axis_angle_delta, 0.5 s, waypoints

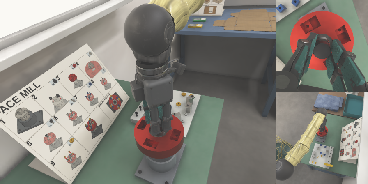R 742 135 184, 0 0 -100, -55 83 0, 30. Base. Camera 658 434 522, 30 -73 -61, -95 -28 -14

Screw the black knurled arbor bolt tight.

position: 0.0 0.0 0.0; rotation: 0.00 0.00 -1.00 54.7; gripper: 0.0
base: 0.0 0.0 0.0
